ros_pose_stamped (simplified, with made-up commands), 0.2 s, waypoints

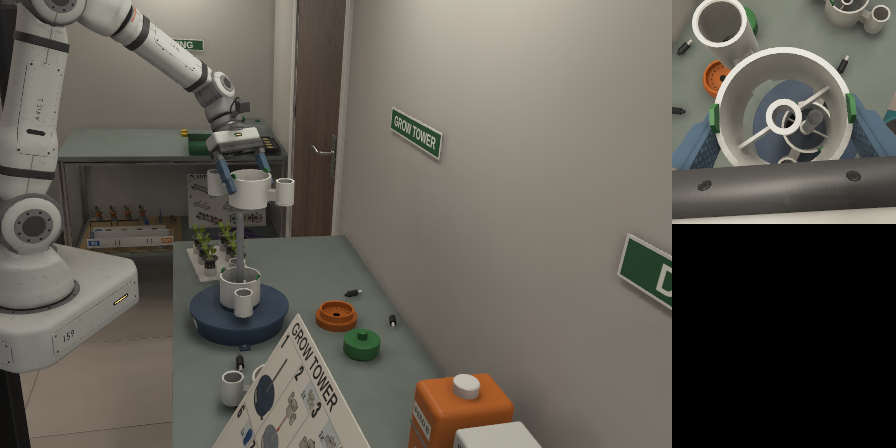R 383 295 1129, 53 -28 -80, -48 -88 -1, 87. Base. Camera 899 -809 1509, -26 90 -36, 95 30 6
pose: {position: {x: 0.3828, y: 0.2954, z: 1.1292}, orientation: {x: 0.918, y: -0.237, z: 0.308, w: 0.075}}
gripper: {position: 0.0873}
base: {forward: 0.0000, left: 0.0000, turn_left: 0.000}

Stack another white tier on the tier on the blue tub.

pose: {position: {x: 0.3772, y: 0.2799, z: 1.1241}, orientation: {x: 0.920, y: -0.233, z: 0.307, w: 0.073}}
gripper: {position: 0.0777}
base: {forward: -0.0004, left: 0.0000, turn_left: 0.000}
